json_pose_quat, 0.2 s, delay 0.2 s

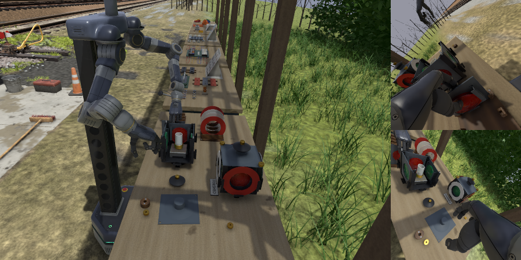R 294 -572 302, 0 0 -100, 87 50 0, 58, tips 15 10 124, 24 83 125, 6 83 125, -10 40 66, -21 39 59. L 338 2 121, 1 -9 -100, -1 100 -9, 22, tips 15 -29 124, 24 -66 125, 7 -66 125, -10 -41 62, -22 -40 56. Base. Camera 480 -1352 841, 0 87 -48, 100 3 5
{"right": {"position": [0.294, -0.572, 0.302], "rotation": [0.000, -0.502, -0.865, 0.001], "gripper": 0.058, "thumb": [0.015, 0.010, 0.124], "index": [0.024, 0.083, 0.125], "middle": [0.006, 0.083, 0.125], "ring": [-0.010, 0.040, 0.066], "little": [-0.021, 0.039, 0.059]}, "left": {"position": [0.338, 0.002, 0.121], "rotation": [0.003, -0.004, 0.999, -0.046], "gripper": 0.022, "thumb": [0.015, -0.029, 0.124], "index": [0.024, -0.066, 0.125], "middle": [0.007, -0.066, 0.125], "ring": [-0.010, -0.041, 0.062], "little": [-0.022, -0.040, 0.056]}, "base": [0.000, 0.000, 0.000]}

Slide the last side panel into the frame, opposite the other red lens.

{"right": {"position": [0.294, -0.572, 0.301], "gripper": 0.057, "ring": [-0.010, 0.040, 0.065]}, "left": {"position": [0.339, 0.008, 0.137], "rotation": [0.002, 0.000, 0.998, -0.059], "thumb": [0.015, -0.029, 0.125], "index": [0.023, -0.065, 0.125], "middle": [0.006, -0.065, 0.125], "ring": [-0.010, -0.041, 0.065], "little": [-0.022, -0.039, 0.059]}}
